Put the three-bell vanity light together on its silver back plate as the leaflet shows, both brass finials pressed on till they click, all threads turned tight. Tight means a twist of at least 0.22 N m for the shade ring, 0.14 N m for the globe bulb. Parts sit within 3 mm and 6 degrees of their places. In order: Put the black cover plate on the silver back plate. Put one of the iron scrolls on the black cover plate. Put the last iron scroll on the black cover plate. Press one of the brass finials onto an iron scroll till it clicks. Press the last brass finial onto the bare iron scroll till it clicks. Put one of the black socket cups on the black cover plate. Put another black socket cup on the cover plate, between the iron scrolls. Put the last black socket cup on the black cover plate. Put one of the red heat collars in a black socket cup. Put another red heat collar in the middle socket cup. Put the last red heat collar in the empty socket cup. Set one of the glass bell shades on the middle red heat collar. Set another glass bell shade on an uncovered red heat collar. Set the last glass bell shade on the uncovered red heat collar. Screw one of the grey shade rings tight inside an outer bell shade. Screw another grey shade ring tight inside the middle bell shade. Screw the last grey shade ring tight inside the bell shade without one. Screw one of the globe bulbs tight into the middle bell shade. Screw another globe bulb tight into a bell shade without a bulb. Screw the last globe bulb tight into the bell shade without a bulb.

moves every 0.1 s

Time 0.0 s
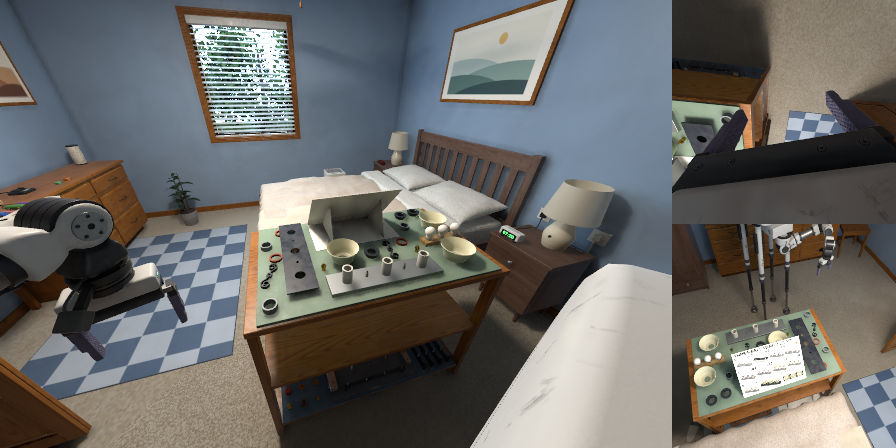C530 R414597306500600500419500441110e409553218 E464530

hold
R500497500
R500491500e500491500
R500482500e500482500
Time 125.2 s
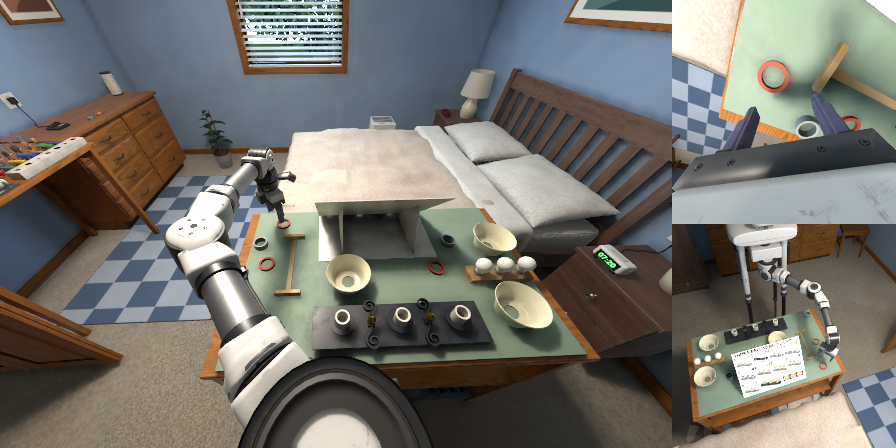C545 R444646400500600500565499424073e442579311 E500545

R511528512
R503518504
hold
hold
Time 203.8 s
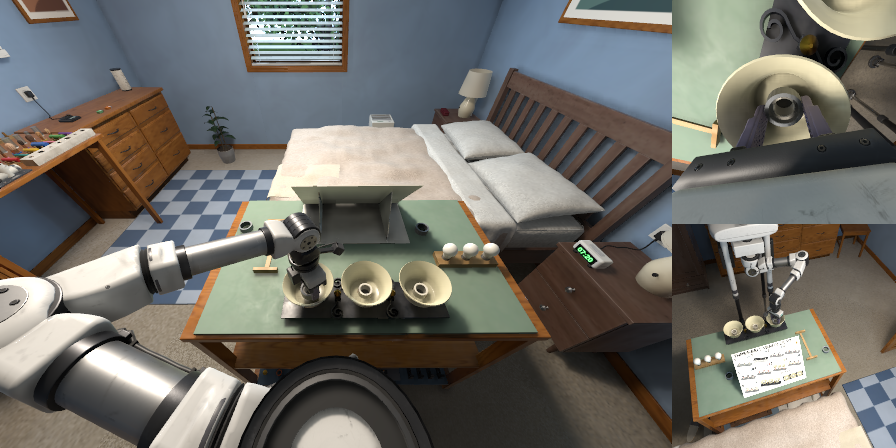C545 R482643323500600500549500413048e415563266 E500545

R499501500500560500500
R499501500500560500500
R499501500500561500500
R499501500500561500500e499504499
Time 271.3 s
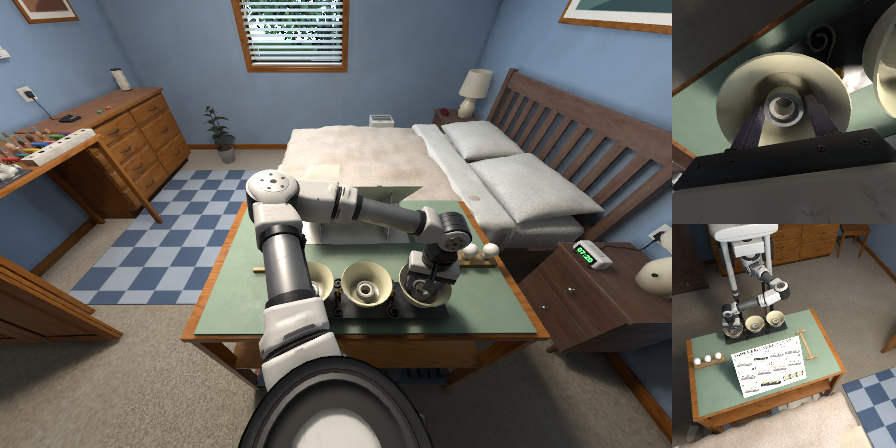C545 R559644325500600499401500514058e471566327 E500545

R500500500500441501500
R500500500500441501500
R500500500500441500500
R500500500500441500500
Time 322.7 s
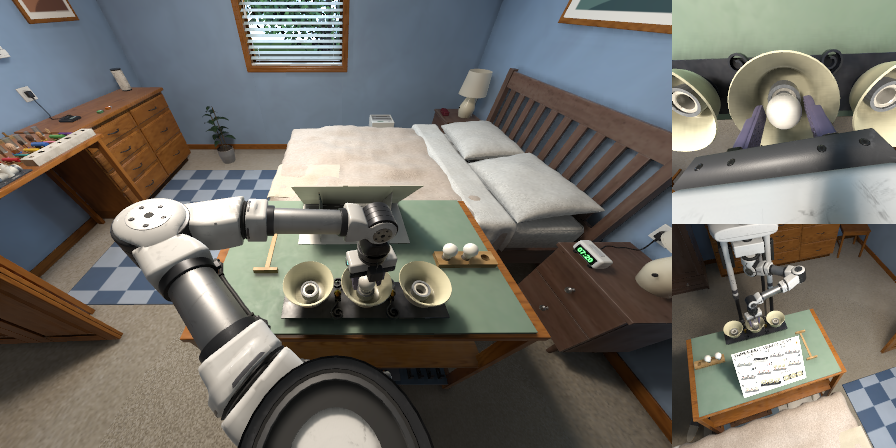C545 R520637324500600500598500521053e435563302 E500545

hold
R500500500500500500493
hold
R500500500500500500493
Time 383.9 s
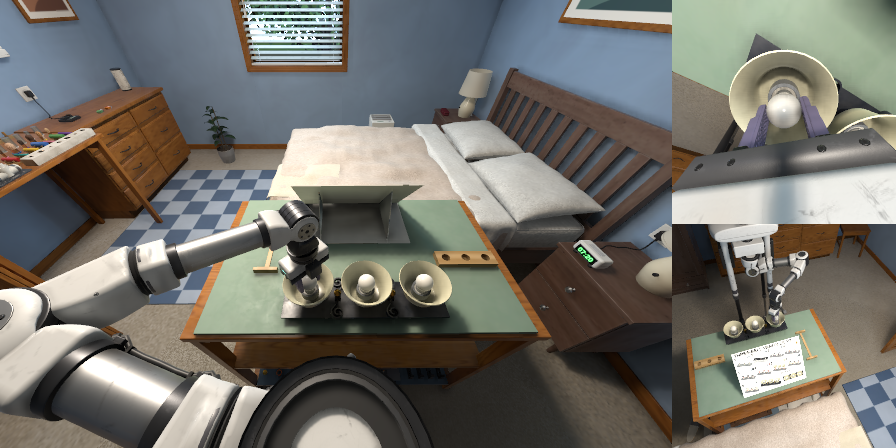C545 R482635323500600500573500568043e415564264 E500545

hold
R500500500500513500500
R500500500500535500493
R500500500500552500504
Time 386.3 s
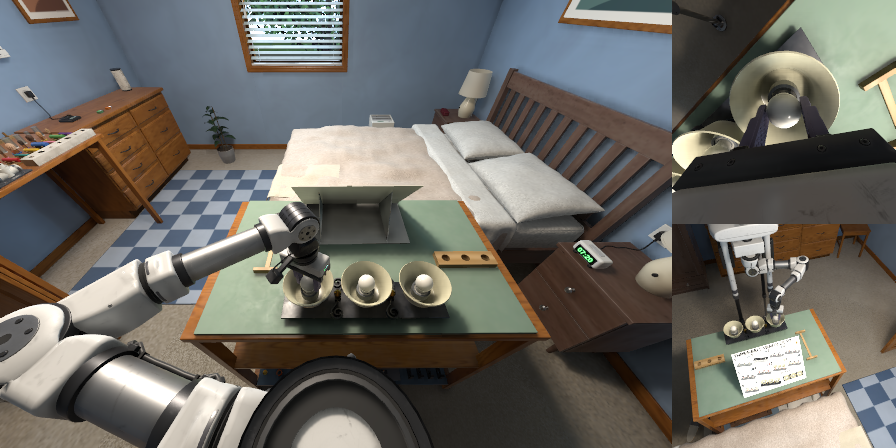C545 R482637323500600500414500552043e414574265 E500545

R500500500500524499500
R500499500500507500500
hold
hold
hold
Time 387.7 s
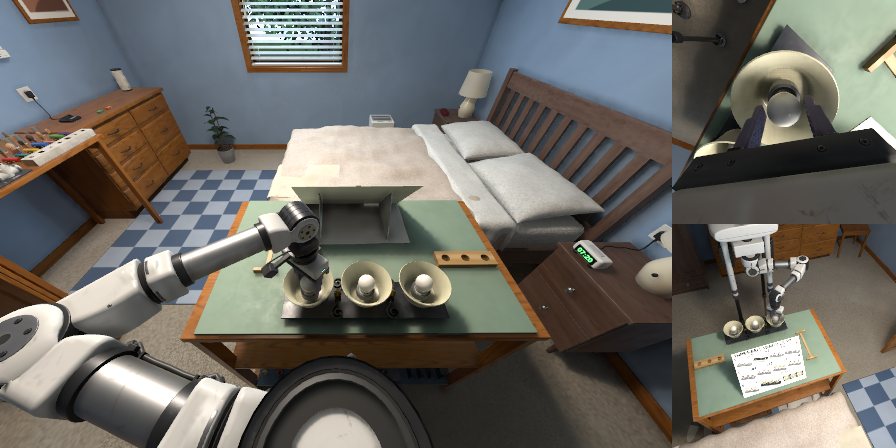C545 R482636323500600500421500562053e414574265 E500545

hold
R500500500500488499500
R500500500500466500500
R500500500500449500500e501500501
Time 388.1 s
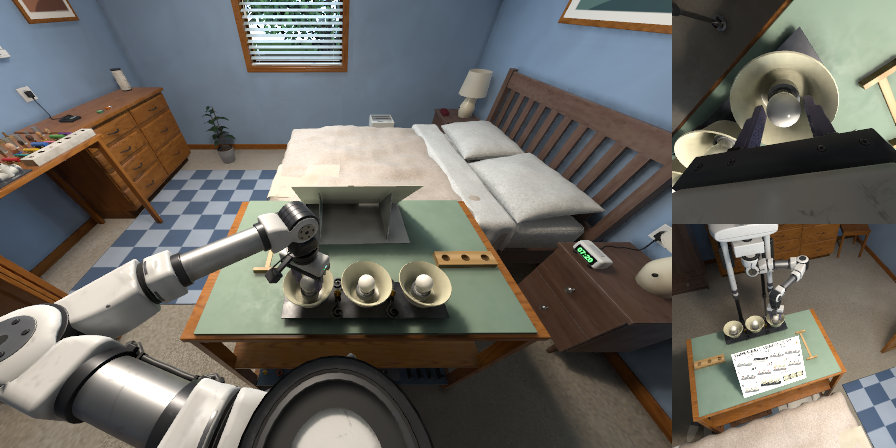C545 R482636323500600500407500536053e414574264 E500545

R500500500500443500500
R500500500500442500500
R500500500500441500500
R500500500500441500500
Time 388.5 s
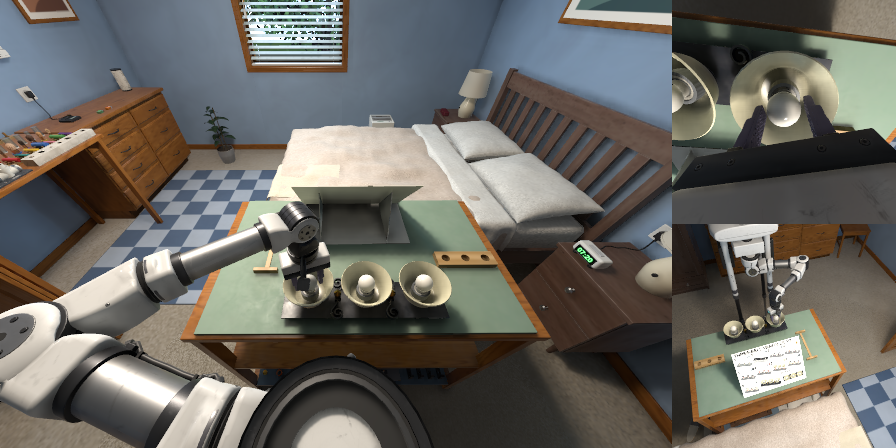C545 R482636323500600500410500456053e414573264 E500545

R500500500500442500500
R500500500499442500500
R500500500499442500500e500501501
R500500500500441500500
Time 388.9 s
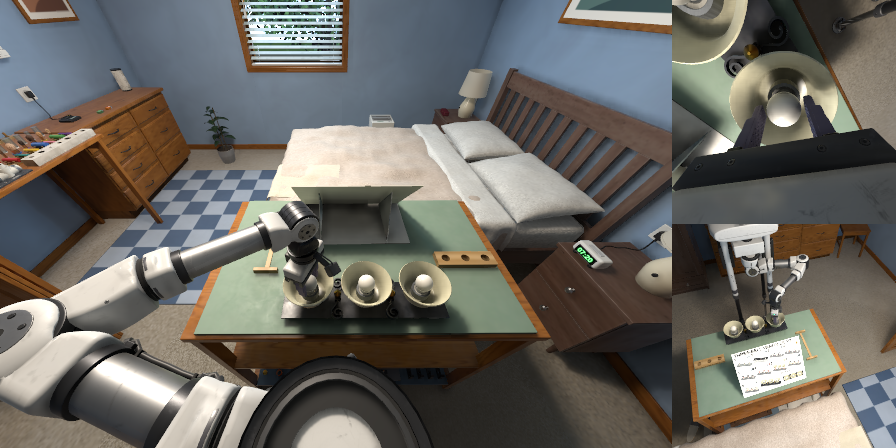C545 R482636323500600499470499404053e414571265 E500545

R500500500500441500500
R500500500500442500500
R500500500500442500500
R500500500500442500500
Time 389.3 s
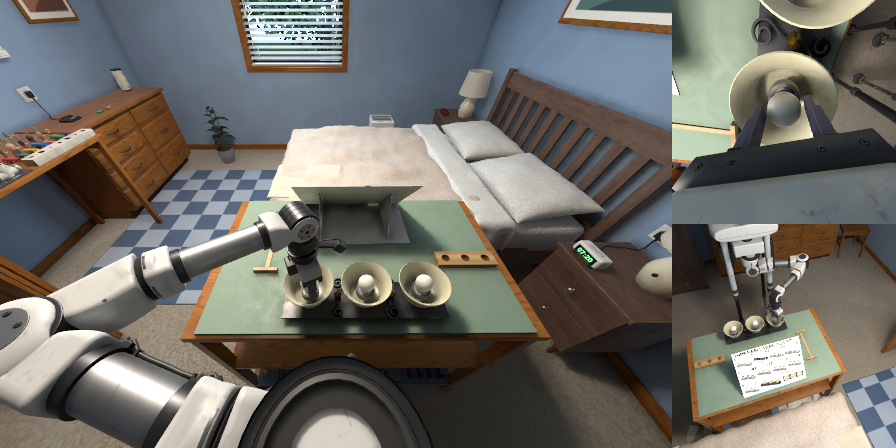C545 R482636323500600500541500409053e414570265 E500545

R500500500500442500500
R500500500500442500500
R500500500500442500500e501497500
R500500500500441500500
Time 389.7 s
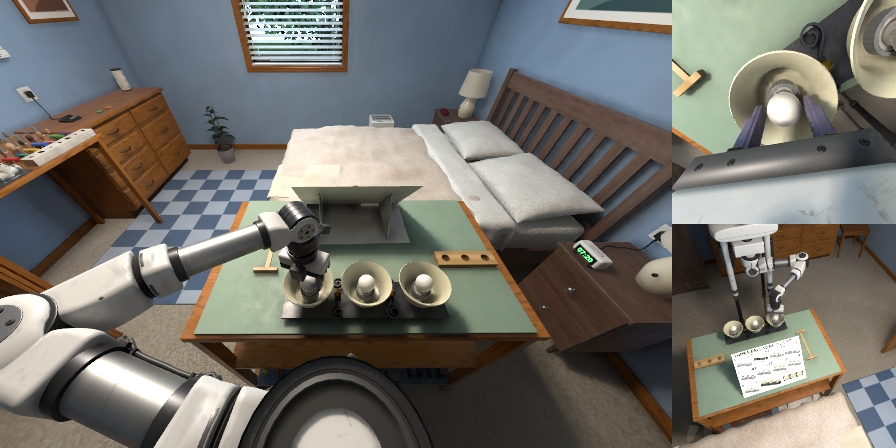C545 R482636323500600500597500477053e414568264 E500545

R500500500500441500500
R500500500500442500500
R500500500499442500500
R500500500499454500500e501497501
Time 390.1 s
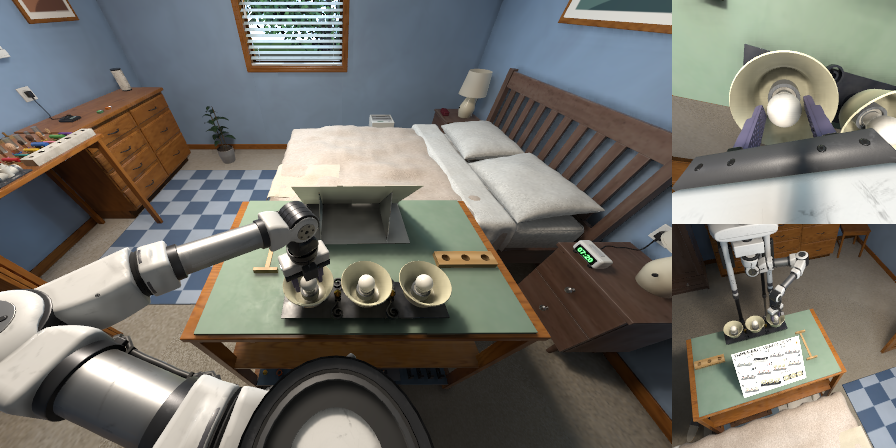C545 R481636323501600500583500555053e414565264 E500545

R500500500500476500500
hold
hold
R500500500500500500500
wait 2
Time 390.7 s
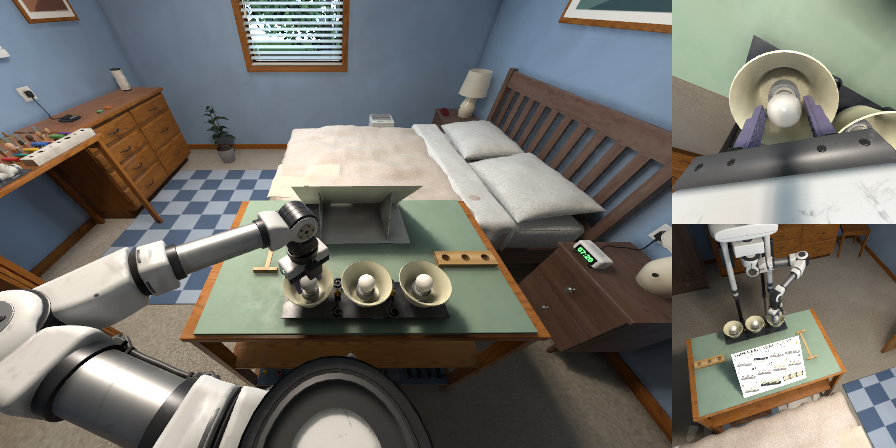C545 R481636323501600500576500565053e414565264 E500545

R500500500500500500493
hold
hold
hold
R500500500500500500493
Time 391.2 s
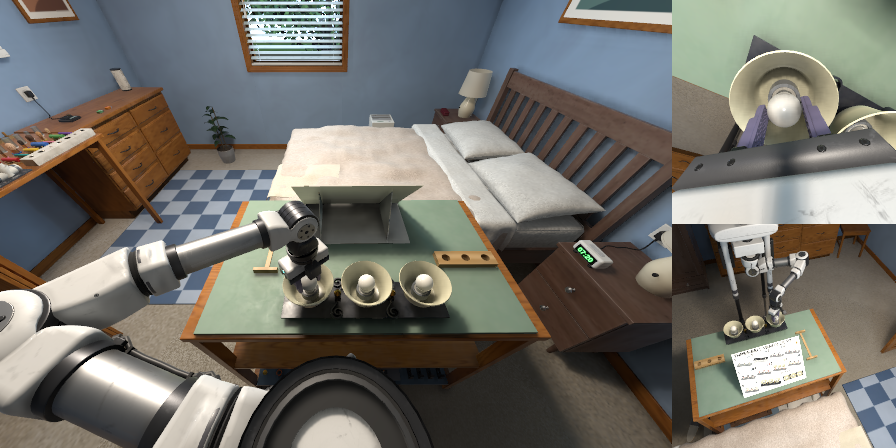C545 R481636323501600500576500565046e414565264 E500545

hold
hold
hold
R500500500500512500493
R500500500500533500504
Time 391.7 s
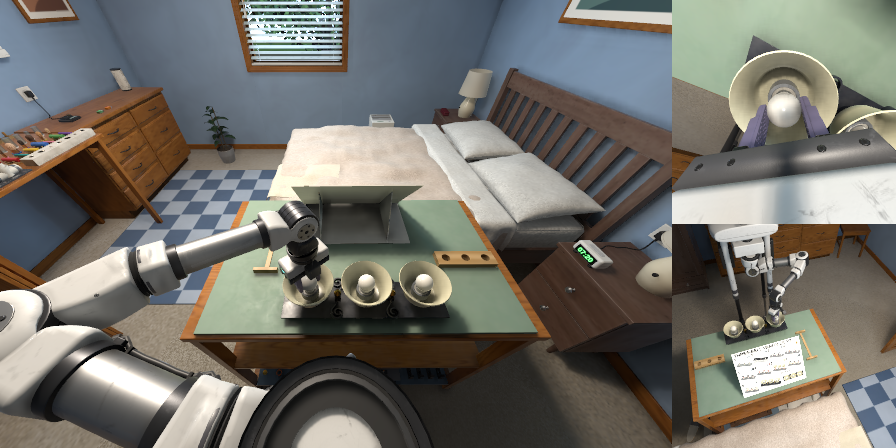C545 R482636323501600500579500561043e414565264 E500545

R500500500500550500500
R500500500500556500500
R500500500500557500500
R500500500500557500500
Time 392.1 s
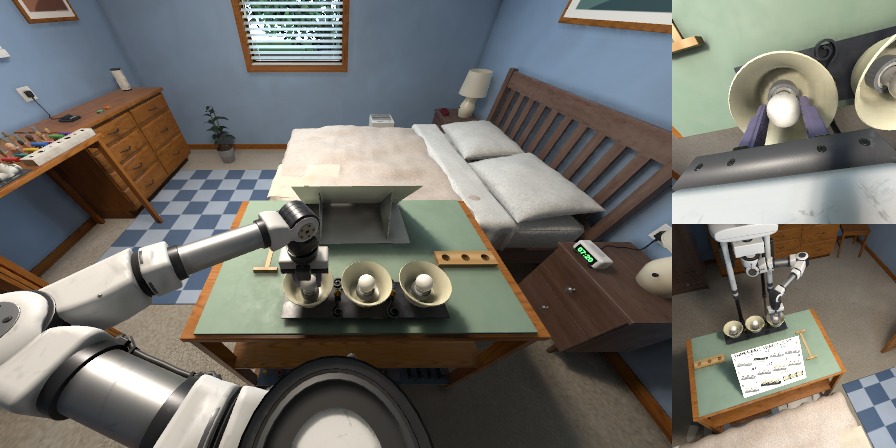C545 R482636323500600500600500491043e414567265 E500545

R500500500501557500500e499507499
R500500500501557500500
R500500500500558500500
R499500500500558500500
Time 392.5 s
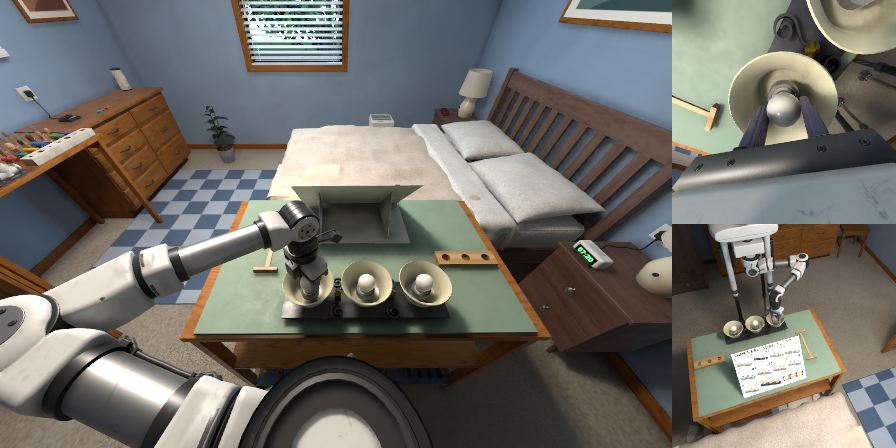C545 R482636323500600500563500422043e414569265 E500545

R499500500500557500500
R499500500500557500500
R499500500500557500500
R500500500501557500500
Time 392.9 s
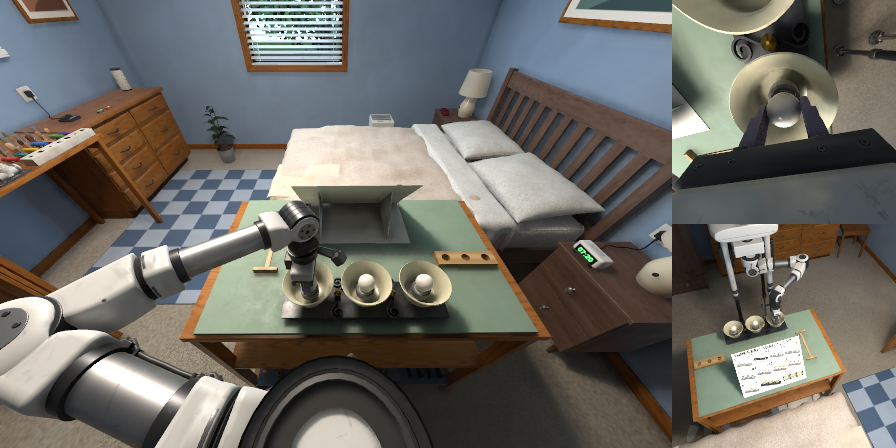C545 R482636323500600500497500400043e414570265 E500545

R500500500500557500500e498506499
R499500500500557499500
R499500500500557499500
R499500500501557500500
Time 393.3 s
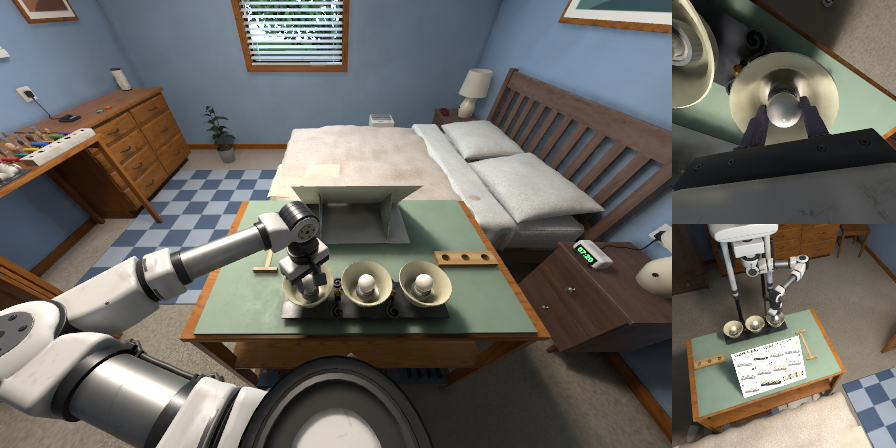C545 R482636323500600499420500440043e414572265 E500545

R500500500501551500500
R500500501500541499500
R500500500500531499500
R500500500500523500500
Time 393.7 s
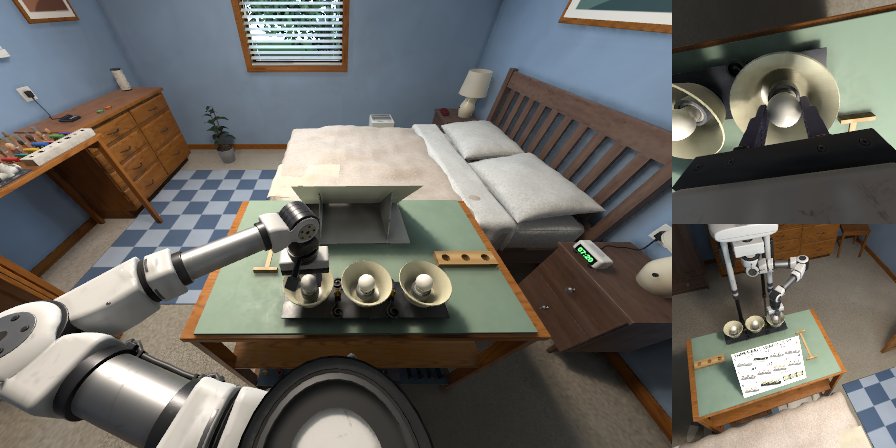C545 R482636323500600500400500496043e414573265 E500545

R500500500500518500500
R500500500500515499500
R500500500500511500500
hold
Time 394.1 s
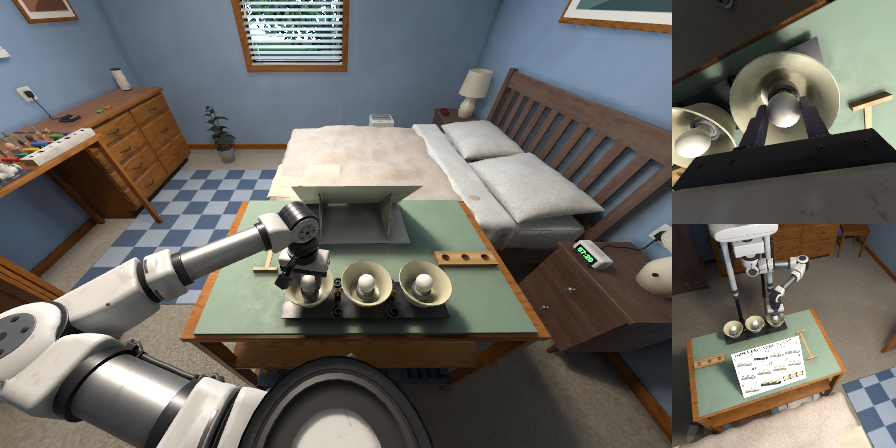C545 R482636323500600500401500517043e414573265 E500545

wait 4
R500501500
hold
hold
R500501500500507499500
R500501500500512499500
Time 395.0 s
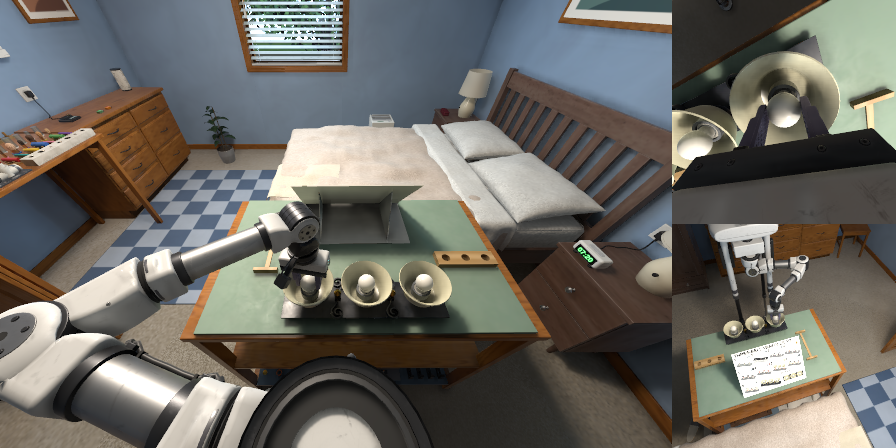C545 R482636323500600500402500520043e414573265 E500545

R500501500500510500500
hold
hold
R500501500500502500516
hold
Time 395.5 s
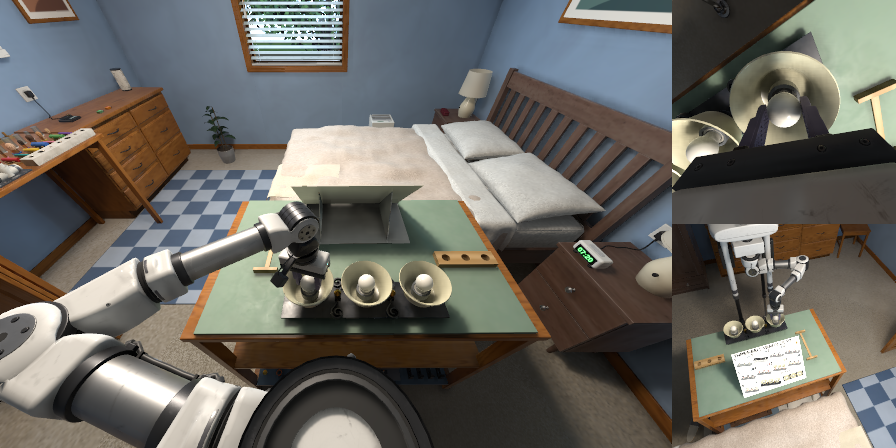C545 R482636323500600500404500528043e414573265 E500545

hold
hold
hold
hold
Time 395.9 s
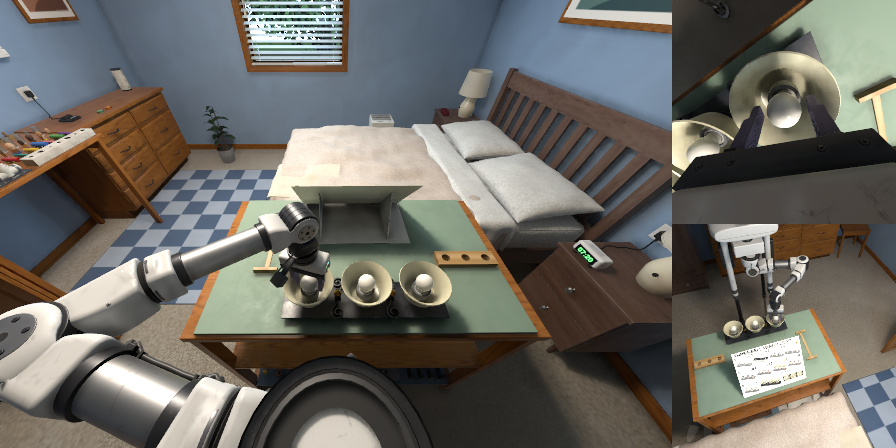C545 R482637323500600500404500529059e414573265 E500545

R500497500
R500484500
R500470500
R500459500e501483498
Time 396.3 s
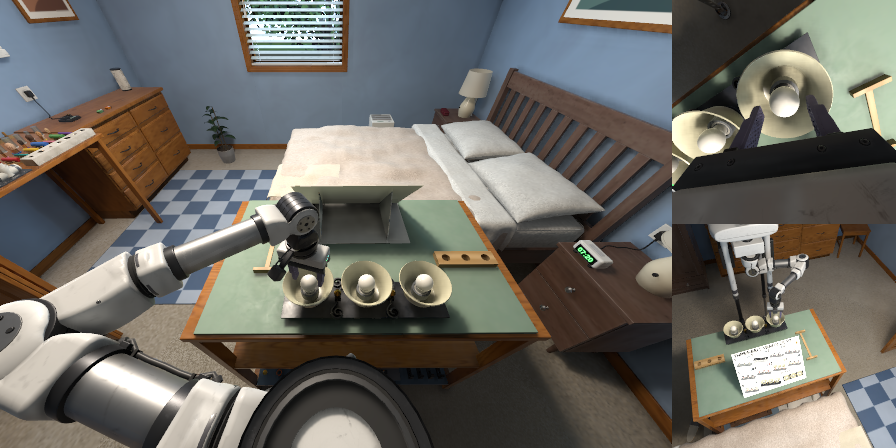C545 R482629323500600500404500529059e414570264 E500545

R500455500
R500453500
R500454500
R500461500
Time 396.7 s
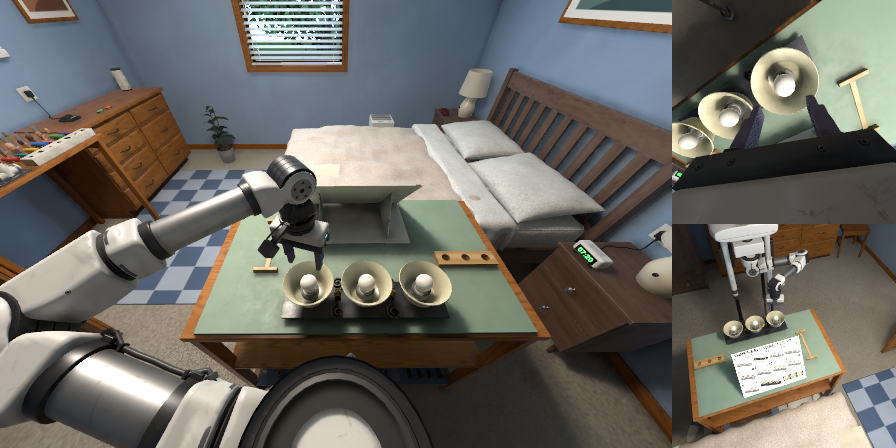C545 R482610323500600500404500529059e415562264 E500545

R500470500
R500483500
hold
hold
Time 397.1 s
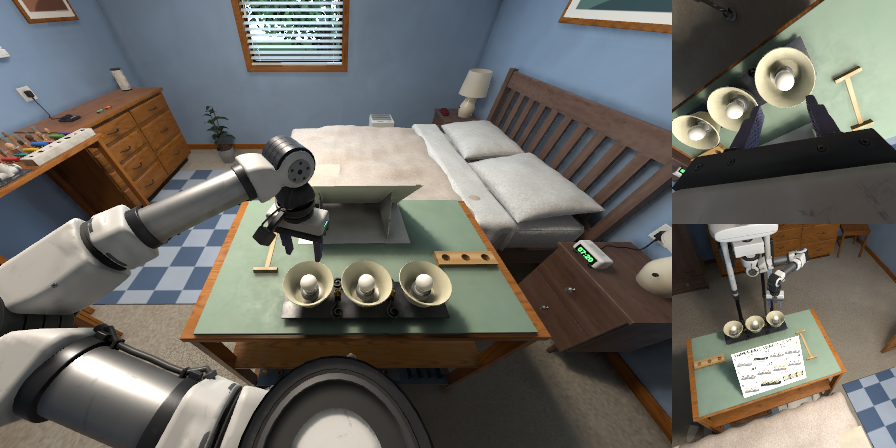C545 R482604323500600500404500529059e416558264 E500545

hold
hold
hold
hold
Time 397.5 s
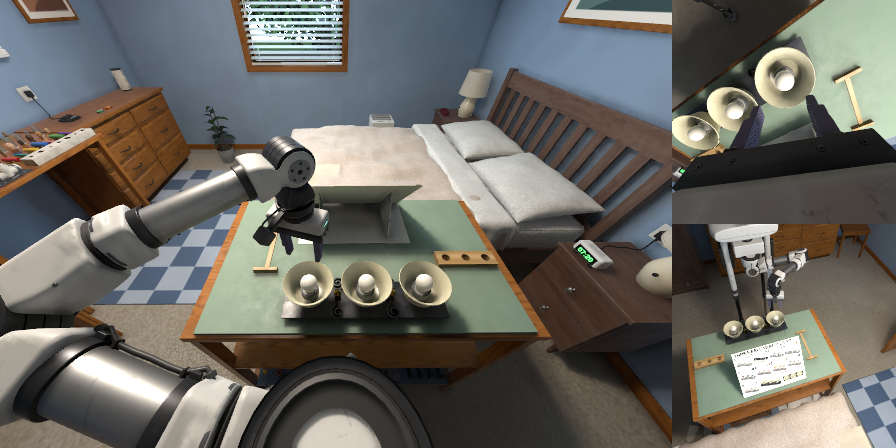C545 R482604323500600500404500529059e416558264 E500545

hold
hold
hold
hold
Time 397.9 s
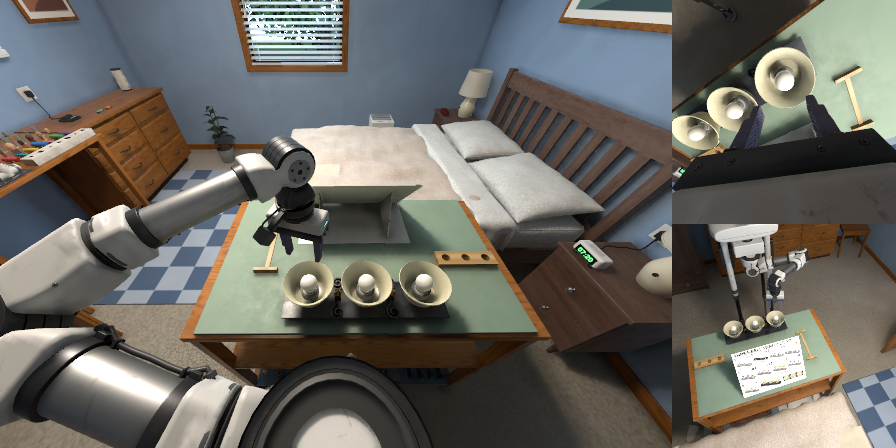C545 R482604323500600500404500529059e416558264 E500545

done
